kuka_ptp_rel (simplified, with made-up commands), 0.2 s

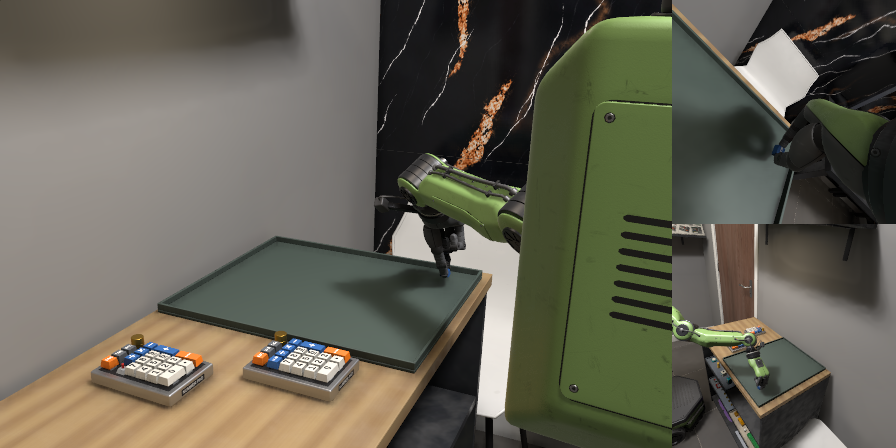R joints 35 47 45 -73 50, 461 -696 42, -18 -8 -98, 18 -98 4, 3, tips 15 35 125, 16 60 126, 6 44 67, -10 41 59. Torso joints 656. Base. Camera 33 412 500, 49 -82 -31, -86 -52 1

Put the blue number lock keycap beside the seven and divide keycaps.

PTP_REL {A1 -4.98, A2 0.87, A3 6.59, A4 2.62, A5 -0.52}
GRIP(0.0)
